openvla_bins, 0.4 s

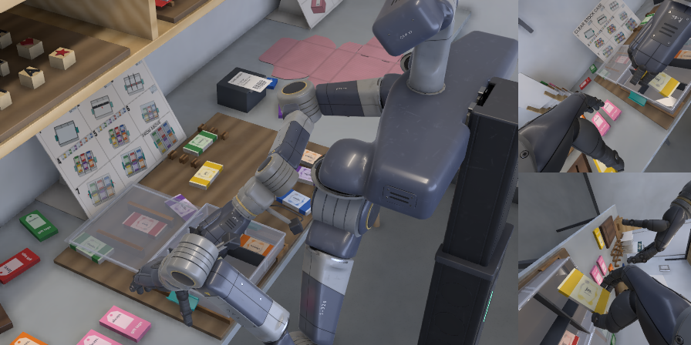R -112 173 1486, -49 46 74, -50 54 -68, 46, tips 15 15 124, 23 75 125, 7 75 125, -10 43 56, -22 42 51. L -169 243 1333, 0 78 62, 64 48 -60, 96, tips 15 12 123, 21 -106 124, 4 -106 125, -13 -107 122, -28 -104 102. Base. Camera 1188, 0 -79 -62

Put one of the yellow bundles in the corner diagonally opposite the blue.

129 129 127 129 128 128 82 128 128 128 128 128 128 128 128 128 128 128 128 128 128 128 128 128 128 128 128 128 255 128 128 128 128 128 128 128 128 128 128 128 128 128 128 128 128 128 128
